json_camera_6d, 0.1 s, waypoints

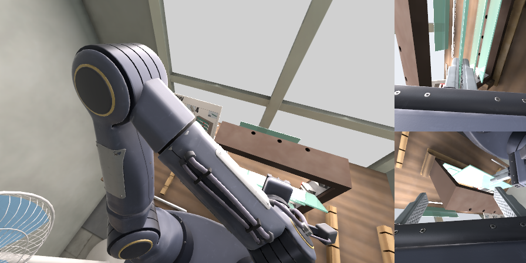R 411 101 295, -42 48 77, -90 -12 -41, 110. L 186 149 460, 31 -6 95, -28 95 15, 4. Base. Camera 751, 0 -62 -78
{"right": {"position": [0.411, 0.101, 0.295], "rotation": [0.107, 0.870, -0.481, -0.903, -0.117, -0.414], "gripper": 0.110}, "left": {"position": [0.186, 0.149, 0.460], "rotation": [0.909, 0.308, -0.281, -0.276, 0.950, 0.149], "gripper": 0.004}, "base": [0.000, 0.000, 0.000]}

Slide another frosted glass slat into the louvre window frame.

{"right": {"position": [0.410, 0.101, 0.295], "rotation": [0.109, 0.871, -0.479, -0.903, -0.116, -0.415], "gripper": 0.110}, "left": {"position": [0.183, 0.147, 0.468], "rotation": [0.906, 0.309, -0.290, -0.275, 0.949, 0.152], "gripper": 0.000}, "base": [0.001, 0.001, 0.001]}
